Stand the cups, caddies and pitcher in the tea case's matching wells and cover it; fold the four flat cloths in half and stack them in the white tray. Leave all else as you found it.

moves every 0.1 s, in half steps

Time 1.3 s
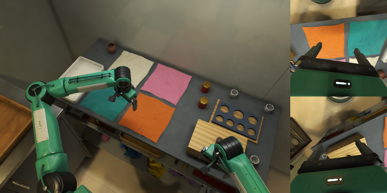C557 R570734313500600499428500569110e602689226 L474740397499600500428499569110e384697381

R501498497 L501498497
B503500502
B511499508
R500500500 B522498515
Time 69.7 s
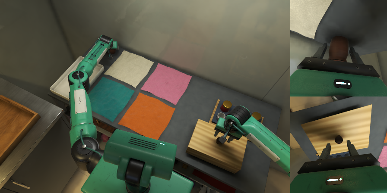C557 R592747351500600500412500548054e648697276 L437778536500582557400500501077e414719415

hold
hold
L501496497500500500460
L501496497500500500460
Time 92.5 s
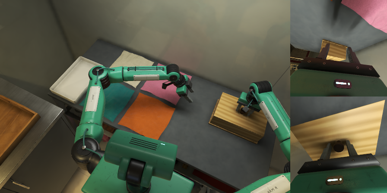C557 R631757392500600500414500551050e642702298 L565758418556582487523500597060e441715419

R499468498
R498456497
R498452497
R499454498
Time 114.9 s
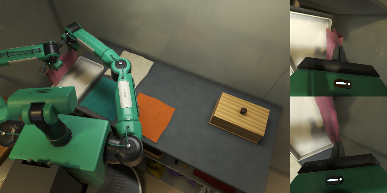C557 R380744497460589522422455543002e470704421 L358744460460589522422454542002e295686413

hold
hold
hold
hold
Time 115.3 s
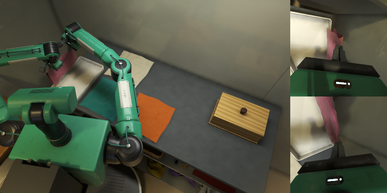C557 R380744497460589522422455543002e470704421 L358744460460589522422454542002e295686413

hold
hold
hold
R505498497 L506498494
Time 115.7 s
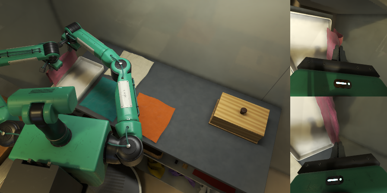C557 R380744497460589522422455543002e470704421 L358744460460589522422454542002e295686413

R510498494 L509500492
R516500492 L514500489
R521504492 L516504488
R515514494 L513514490
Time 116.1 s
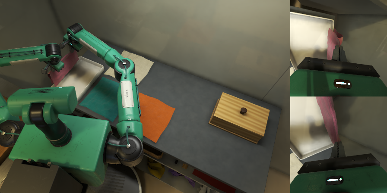C557 R383745496460589522422455543002e474704421 L361745458460589522422454542002e297686414

R508524498 L506522494
R500528500 L496526498
R495528503 L493526500
R495526503 L494526501
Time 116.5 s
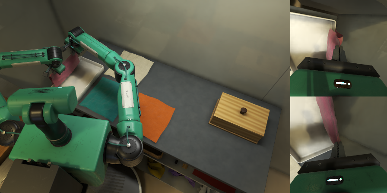C557 R382752496460589521422455543002e474707421 L360751458460589522422454542002e297689415

R498524501 L497524499
R509522495 L508522493499500498500
R519520489 L516520488
R525518487499500498500 L521518485
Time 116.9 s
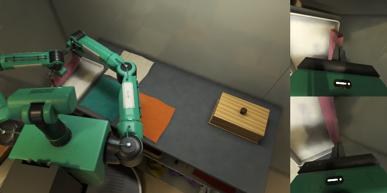C557 R384757495460589521422455543002e476710422 L362757457461589522421455542002e297691416

R527516486 L523516484497500499500
R525516487501500497500 L523516484
R524518486 L523516484e518500515
R524518486499500498500 L521518485499500498500
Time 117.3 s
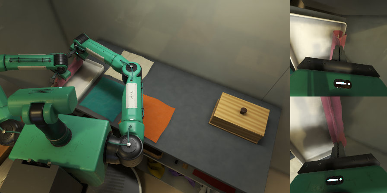C557 R389762492461590521421456543002e483712422 L367761454461590521421456543002e301692419

R525518487 L521518485
R523518488499500498500 L521518485499500498500
R523518488 L521518485
R523518488501500497500 L521518485499498498500
